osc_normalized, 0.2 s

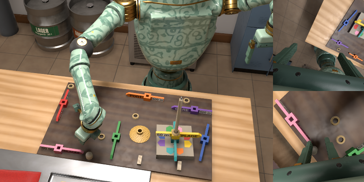R 571 -442 866, -20 -24 -95, -77 64 0, 34. L 481 240 1153, 0 0 -100, 0 -100 0, 110. Base. Camera 1270 -294 1890, -67 6 -74, 9 100 -1

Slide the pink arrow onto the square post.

[0.046, -0.196, -0.027, 0.068, -0.034, 0.336, 0.38, 0.000, 0.000, 0.000, 0.000, 0.000, 0.000, -1.00, 0.000, 0.000, 0.000]
